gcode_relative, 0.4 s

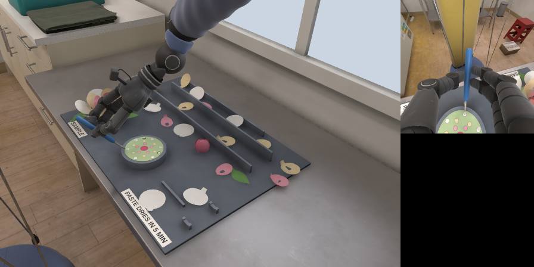R 328 -314 126, -58 49 -65, 64 76 1, 9, tips 0 -16 176, 15 16 178, -15 16 178. Base. Camera -132 -900 634, 69 41 -60, 53 -85 3

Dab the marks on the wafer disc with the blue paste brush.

G91 G1 X-5.1 Y-14.5 Z6.6 A0.0 B0.0 C0.0 S0.0
